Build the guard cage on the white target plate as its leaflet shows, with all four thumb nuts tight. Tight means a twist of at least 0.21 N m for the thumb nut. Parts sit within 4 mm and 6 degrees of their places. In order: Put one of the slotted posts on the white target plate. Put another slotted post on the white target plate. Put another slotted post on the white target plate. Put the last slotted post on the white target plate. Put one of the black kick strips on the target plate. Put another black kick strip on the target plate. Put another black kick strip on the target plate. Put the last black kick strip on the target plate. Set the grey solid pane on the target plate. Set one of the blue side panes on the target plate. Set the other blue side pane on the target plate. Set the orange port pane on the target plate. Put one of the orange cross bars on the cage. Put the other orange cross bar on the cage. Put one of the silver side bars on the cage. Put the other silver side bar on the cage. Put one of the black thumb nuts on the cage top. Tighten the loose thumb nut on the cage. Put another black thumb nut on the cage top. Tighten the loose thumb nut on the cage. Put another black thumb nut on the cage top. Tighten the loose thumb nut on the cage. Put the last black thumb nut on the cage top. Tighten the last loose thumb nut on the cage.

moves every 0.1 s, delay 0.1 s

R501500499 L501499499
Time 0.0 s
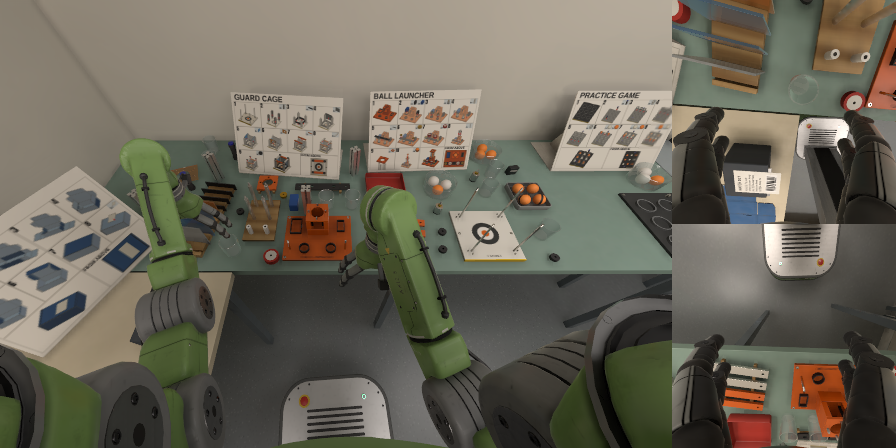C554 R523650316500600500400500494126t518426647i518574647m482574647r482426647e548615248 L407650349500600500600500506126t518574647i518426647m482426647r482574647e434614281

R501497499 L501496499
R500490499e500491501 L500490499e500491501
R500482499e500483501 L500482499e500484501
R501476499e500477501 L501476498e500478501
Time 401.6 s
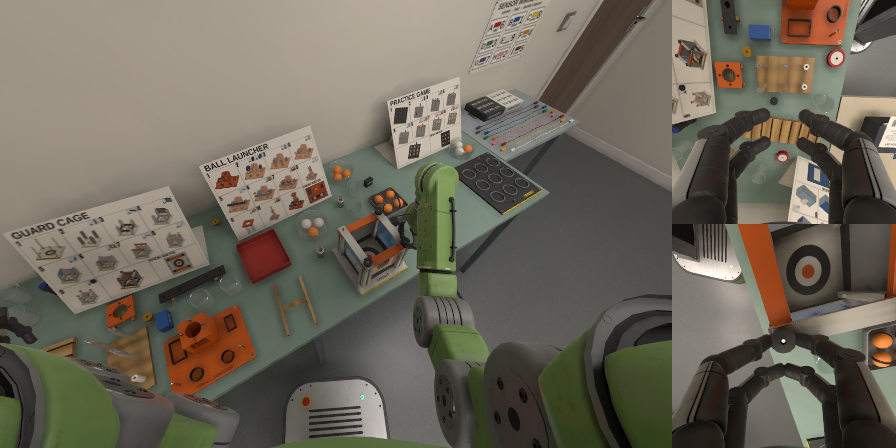C554 R559671355500600500477500597021t517482646i518519646m482505641r482495641e553633281 L344642270500600500551500414031t518523646i518477647m482477647r482523646e413606249

R498499494500529501500
R496499494500528501500
R495499495500528500500
R496499495500528500500
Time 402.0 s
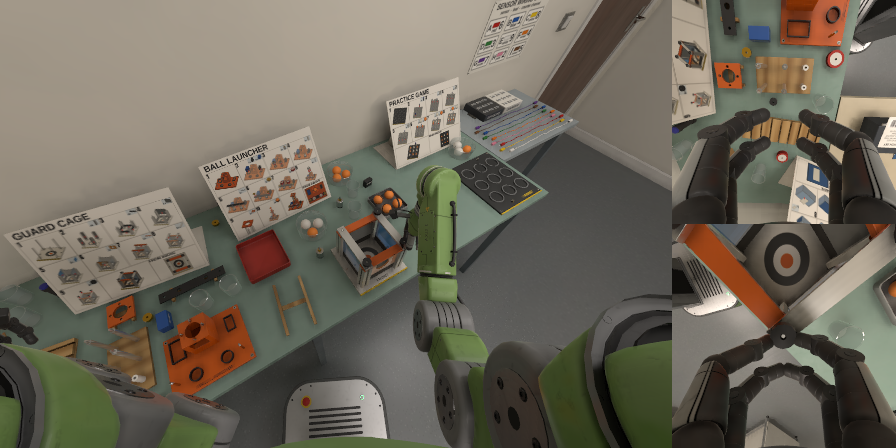C554 R559672353500600500522500598019t517483646i518518646m482505642r482494642e552635280 L344643270500600500551500414031t518523646i518477647m482477647r482523646e412607249

R498499496500524500500
R498499498500513501500
R497499500500504501500i499467483
Ri499467483
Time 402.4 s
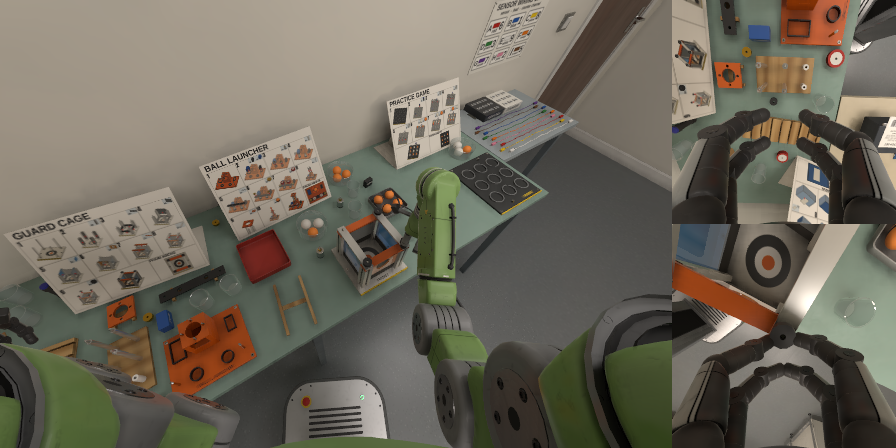C554 R559672351501600500551500586017t517483646i518517646m482505642r482494642e552636279 L344643270500600500551500414031t518523646i518477647m482477647r482523646e413607249

Ri498467483
Rt502523489i498468483
Ri498468483
Ri498468483
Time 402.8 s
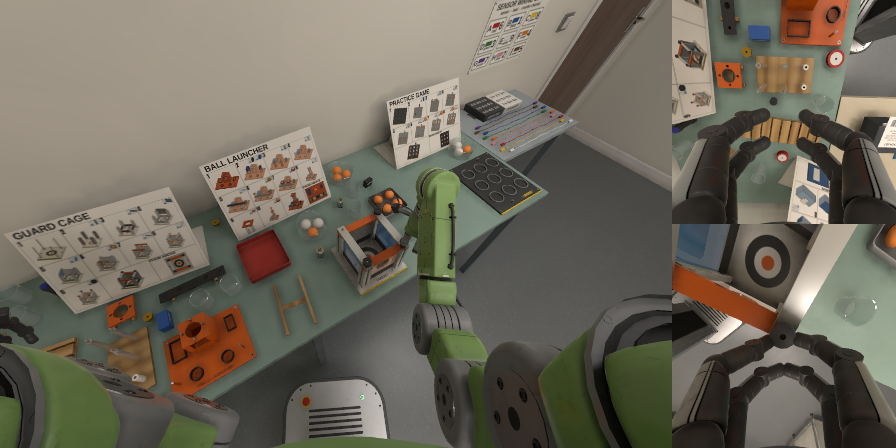C554 R559672351501600500552500585017t517483646i518516646m482505642r482494642e552636280 L344643270500600500551500414031t518523646i518477647m482477647r482523646e413607250

Ri498468483
Ri498468483
Ri497468483
Ri497468483
R499500500500500500500i497468483
Ri497468483
Ri497468483
Ri497468483
Rt501517493i498477489m500485492r500515492
R497499501t500505498i499493498m500495498r500505498
R496499502501498501500t500499500i500501500m500501500r500499500
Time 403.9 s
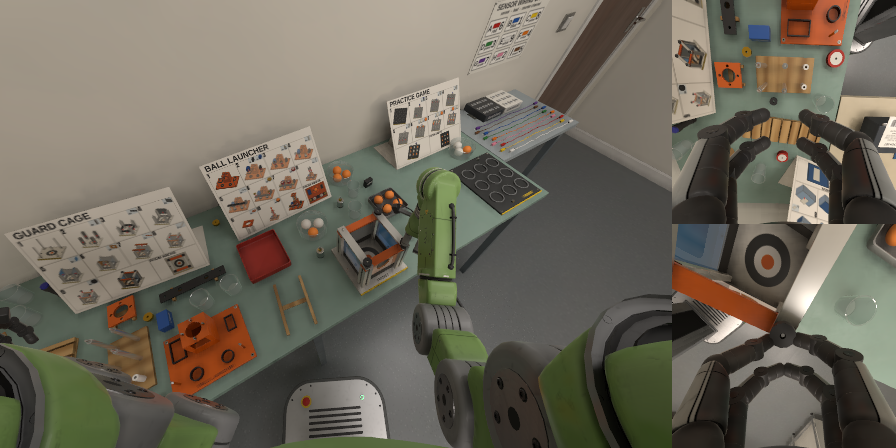C554 R560672351501600499552500585017t517483646i518516646m482505642r482494642e552636280 L344643270500600500551500414031t518523646i518477647m482477647r482523646e413607250

R496499502501496501500t500499500i500501500m500501500r500499500
R497499502500494500500t501499500i500501500m500502500r500499500
R499499503500485500500t501499500i500501500m500502500r500498500
R500499503500475500500t501496500i500503500m500508501r500492501
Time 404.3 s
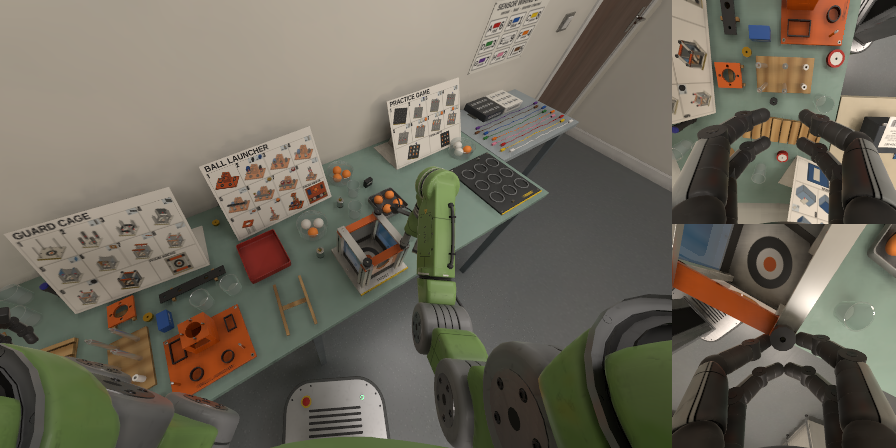C554 R559672352501600500546500589024t517480647i518520647m482507642r482492643e552636280 L344643270500600500551500414031t518523646i518477647m482477647r482523646e413607249

R501499505500463500500t501495500i500504500m500512503r500489503
R502499505500459501500m500512503r500489503
R502499503500474501500t501500500i500502500m500509503r500492503
Rt500502500m500506502r500495502
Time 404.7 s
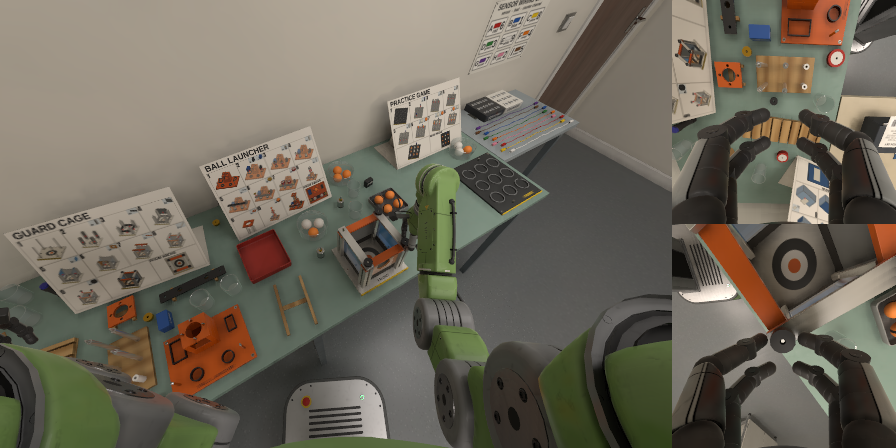C554 R559672354500600500496500600033t518475647i518524647m482519645r482481645e553634281 L344643270500600500551500414031t518523646i518477647m482477647r482523646e413607249

Rr500497501
Rr500498500
Rt500503500i500497500m500497500r500504500
Rt500508500i500491500m500491500r500510500
Rt500512500i500488500m500489500r500511500
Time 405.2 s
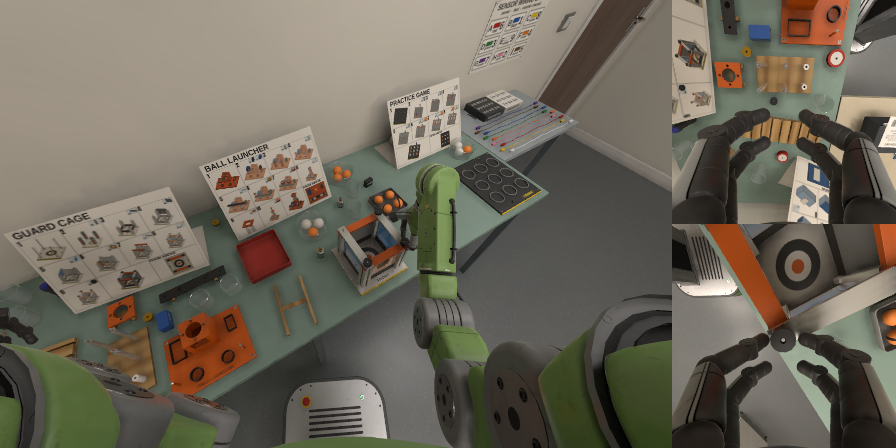C554 R559672354500600500494500600030t518477647i518523647m482522647r482478647e553633281 L344643270500600500551500414031t518523646i518477647m482477647r482523646e413607249

R501500498500501500500t500502499i500497499m500496499r500503499
R501500498500503500500t500511494i500484492m500487493r500513493
R501500499500504500500t500519489i500471484m500477486r500523486
R501500499501506500500t500522489i500467482m500474485r500526484
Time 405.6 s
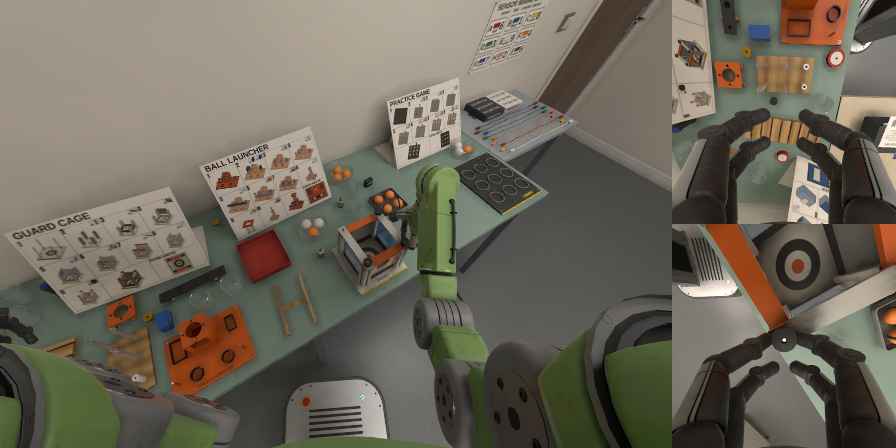C554 R559672354500600500496500600022t518482646i518520647m482512645r482488645e553634281 L344643270500600500551500414031t518523646i518477647m482477647r482523646e413607249

R501499497501510500500t500524489i500466482m500479488r500521488
R501498496500515500500t500525489i500467483m500480489
R501498496500520500500e500497498 Le500501500
R500499496500522500500
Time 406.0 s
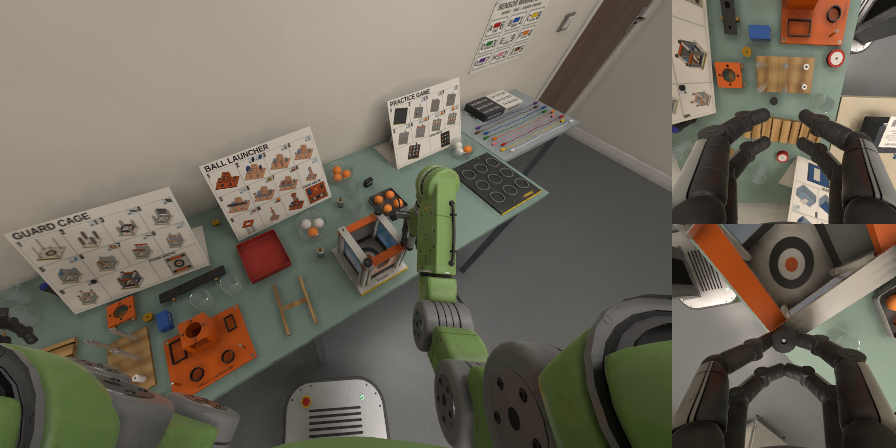C554 R559672353500600500511500599019t518483646i518518645m482505641r482495641e553634280 L344643270500600500551500414031t518523646i518477647m482477647r482523646e413606249

R500499497500515500500
hold
hold
hold
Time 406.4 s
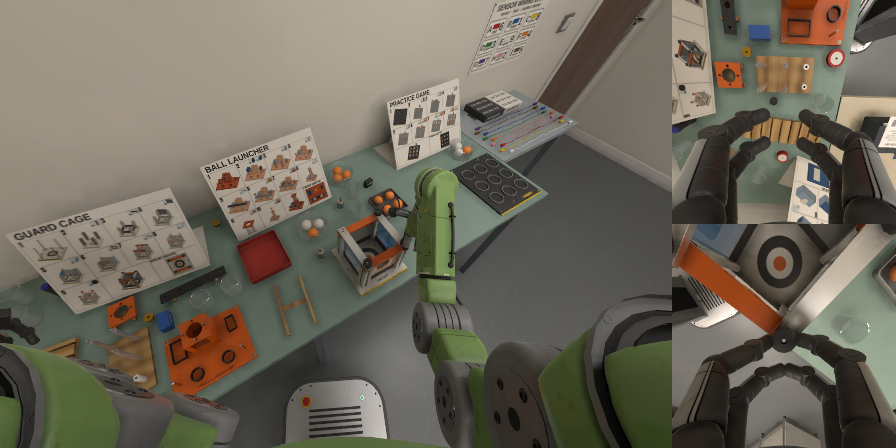C554 R559673352501600500531500595019t517483646i518518645m482505641r482495641e553635280 L344644270500600500551500414031t518523646i518477647m482477647r482523646e413608249

hold
hold
Rt501513495i500482493m500489495r500511495 L497505498500495500500t500501500i500499500m500499500r500501500
R501498499t500499500i500499500m500499500r500501500e500501501 L492513496500488500500e496502500
Ri500501500m500501500r500499500 L484526494500477500500e492503499
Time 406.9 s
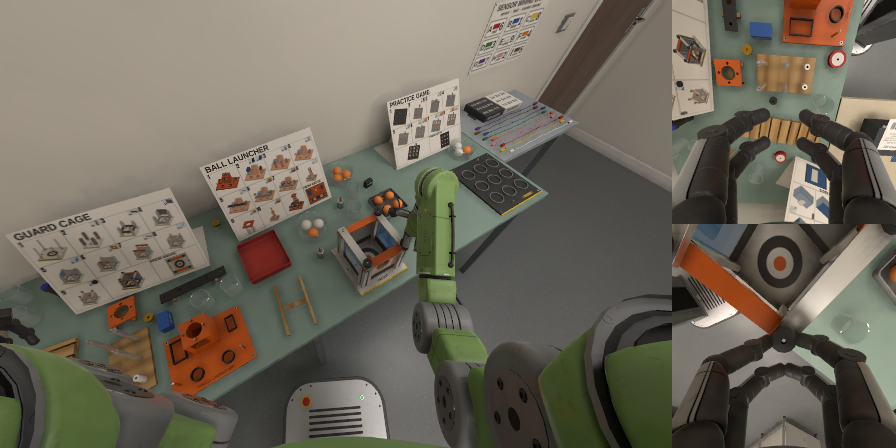C554 R559673352500600500531500595020t517482646i518518646m482506642r482495642e552635280 L343646269501600500556500417031t518524646i518476647m482476647r482523646e412608249

Rt500499500i500501500m500501500r500499500 L477538492500468501500r500501500
Rt500499499i500501499m500501499r500499499 L473546491500464501500
R501498499t500498500i500502500m500502500r500498500 L474550492500465501500
R501490499t501495500i500505500m500510502r500489502 L481553494500473502500
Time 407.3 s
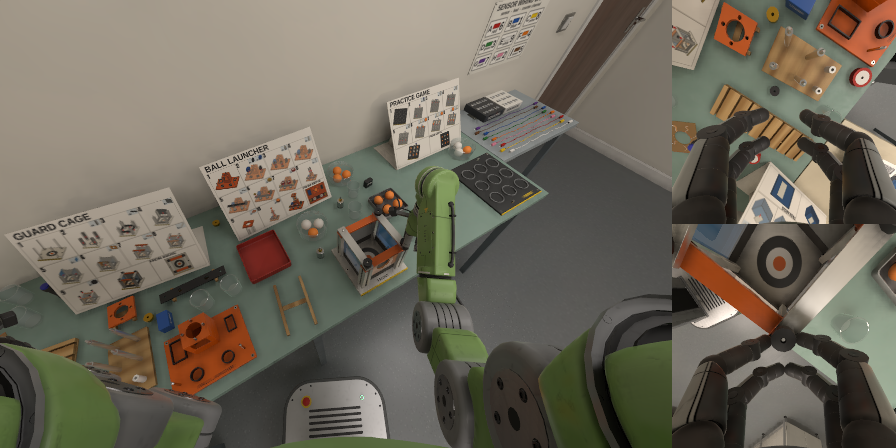C554 R559672352500600500531500595025t517479646i518521646m482508642r482493642e553635280 L332663267502600500587498451032t518524646i518476647m482476647r482524647e407611249

R502482498m500513503r500486503 L489552495500483502500
R510478494t501498500i500503500m500512503r500487503 L496548497500492502500
R522477488t501500500m500508502r500492502 L500542498
R538479480i500499501m500505502r500495502 L502530499
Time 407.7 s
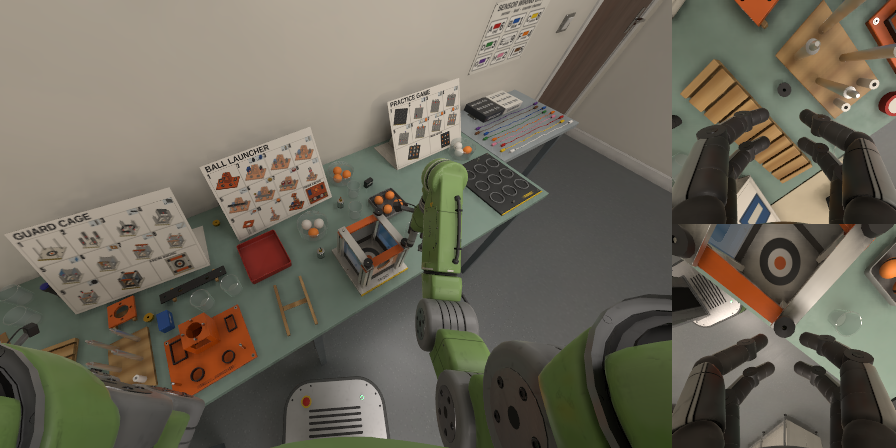C554 R562664351501600500531500595034t518475646i518525646m482520645r482480645e554631280 L328685265502600500596498472032t518524646i518476647m482476647r482525647e403617248

R551482473 L502518499501500502500
R558484469m500502501 L502508499
R561485468
R562485467
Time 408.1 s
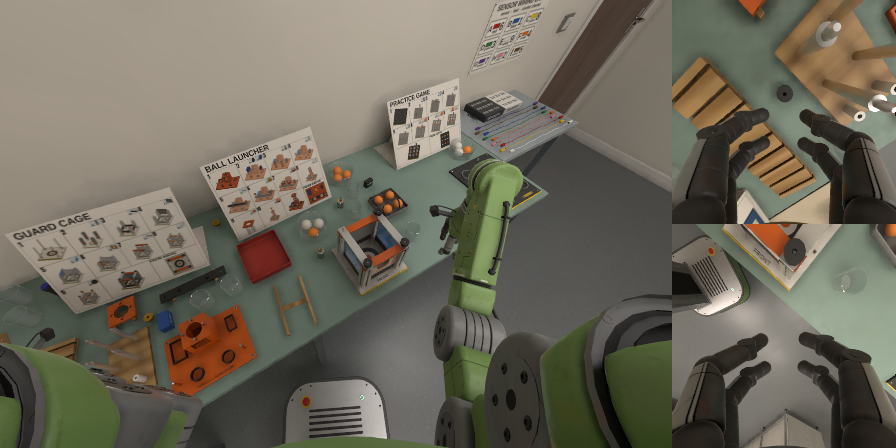C554 R583657339500600501531500595033t518476646i518524647m482524646r482476647e559623273 L328692265500600500596500472032t518524646i518476647m482476647r482525647e403621249

R561485466
R559486464
R558486461
R556485458
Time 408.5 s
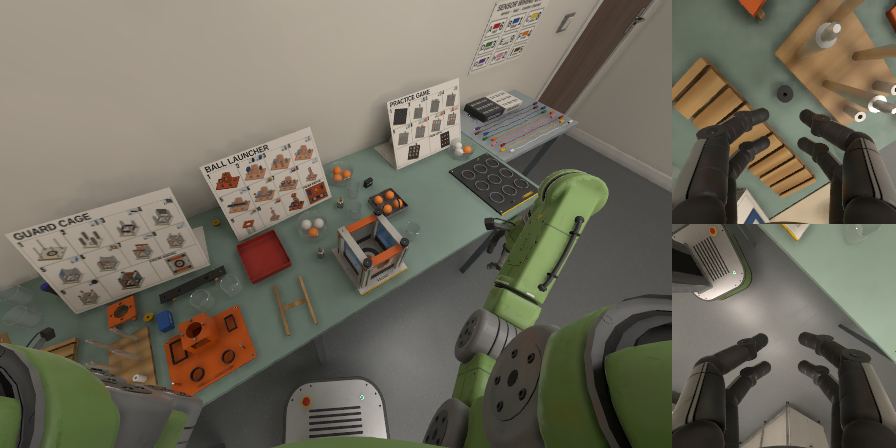C554 R609650324500600501531500595032t518476646i518524647m482524647r482476647e566616267 L328692265500600500596500472032t518524646i518476647m482476647r482525647e403621249

R554485456
R554485455
R553484454
R551484456
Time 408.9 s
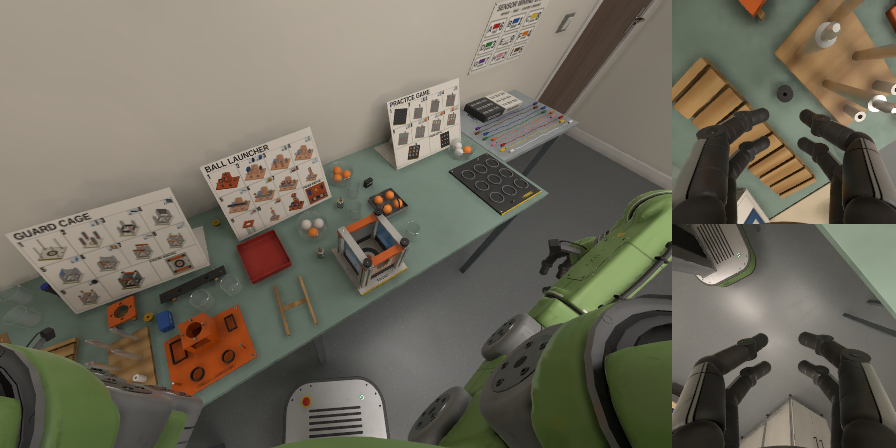C554 R632643306500600500531500595032t518476646i518524647m482524647r482476647e573610263 L328692265500600500596500472032t518524646i518476647m482476647r482525647e403621249

R548485459
R537489469
R524493480
R512497490
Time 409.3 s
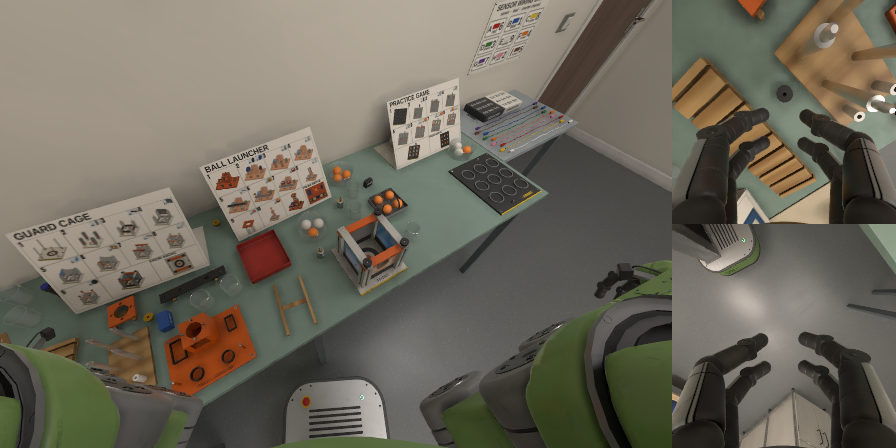C554 R649638291500600500531500595032t518476646i518524647m482524647r482476647e583603261 L328692266500600500596500472032t518524646i518476647m482476647r482525647e402621249

hold
hold
hold
hold
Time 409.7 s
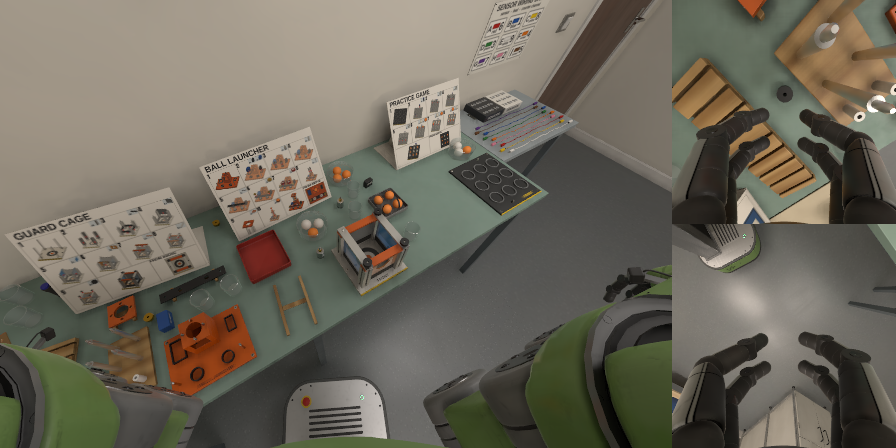C554 R651637289500600500531500595032t518476646i518524647m482524647r482476647e585602260 L328692265500600500596500472032t518524646i518476647m482476647r482525647e403621249

hold
hold
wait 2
L501504503
L502510505
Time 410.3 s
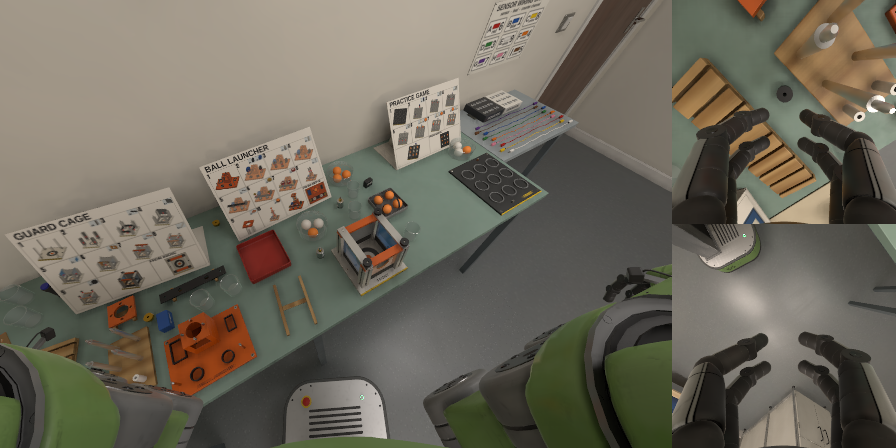C554 R651638289500600500531500595032t518476646i518524647m482524647r482476647e585602260 L328692265500600500596500472032t518524646i518476647m482476647r482525647e403621249

L502519503
Re499495499 L501527501
L500530500500499500500
R500500499 L501529499
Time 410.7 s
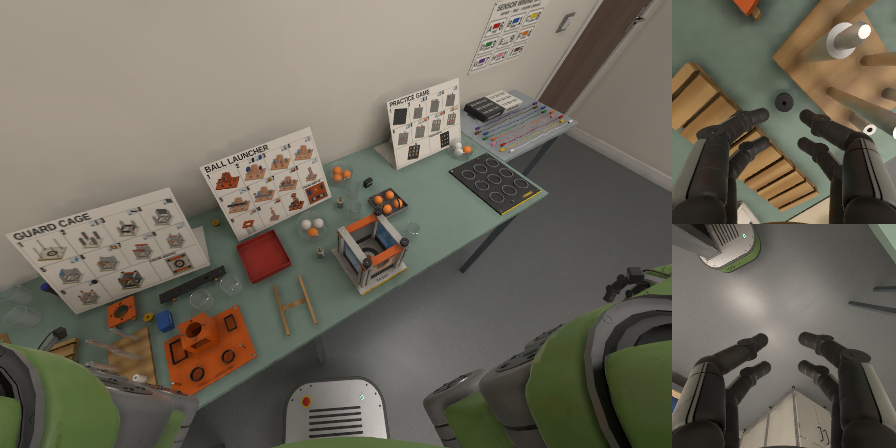C554 R651638289500600500531500595032t518476646i518524647m482524647r482476647e585601260 L328698267500600500596500472032t518524646i518476647m482476647r482525647e402622250

L500521498
L501513498
hold
L501501500
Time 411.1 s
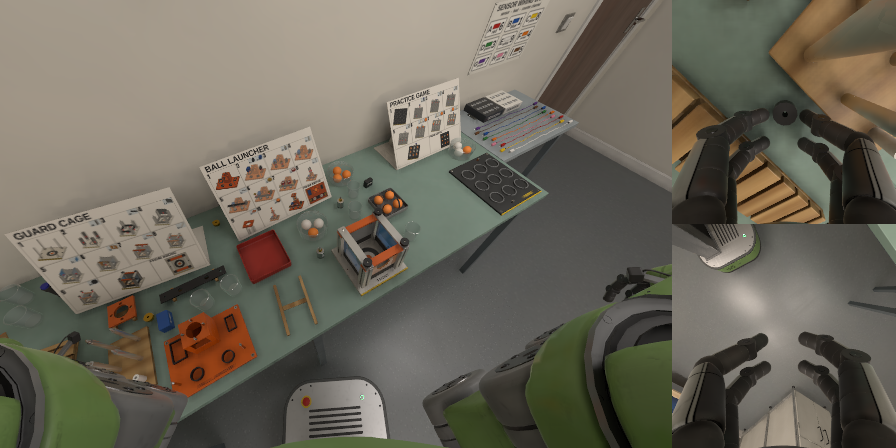C554 R651637289500600500531500595032t518476646i518524647m482524647r482476647e585601260 L328710267501600500596499473032t518524646i518476647m482476647r482525647e400623250

hold
hold
hold
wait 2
L500500499
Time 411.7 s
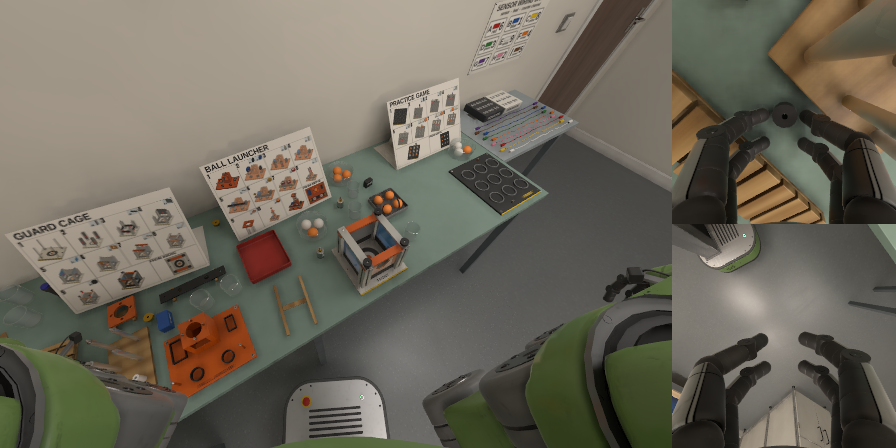C554 R651638289500600500531500595032t518476646i518524647m482524647r482476647e585601260 L328710267500600500596500472032t518524646i518476647m482476647r482525647e400624250

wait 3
L500500500t500495500i500505500m500505500r500495500
Lt500490500r500490500
Lt500496500i500505500m500505500r500495500
Lt500501500i500501500m500505500r500495500
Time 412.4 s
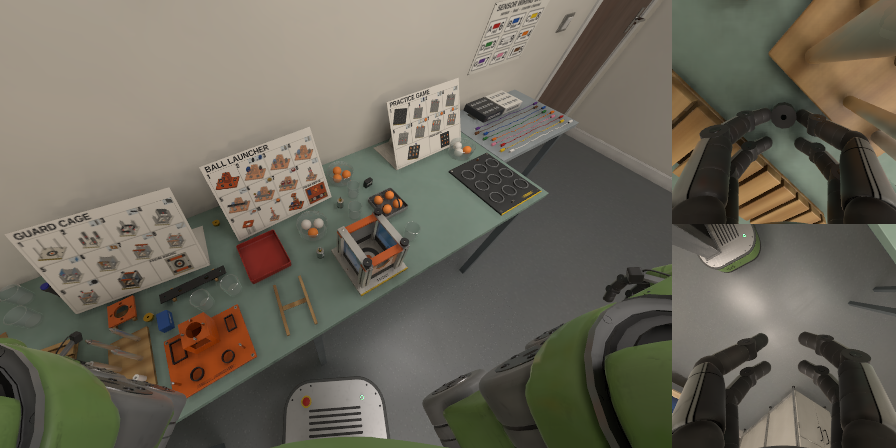C554 R651638289500600500531500595032t518476646i518524647m482524647r482476647e585601260 L328710267500600500596500473025t518520646i518479647m482479647r482521647e399624250

Lm500505500r500497500
Lt500494499i500508498m500506498r500493498
Lt500484495i500522492m500518492r500481492
L500499499t500476490i500533484m500528485r500471484
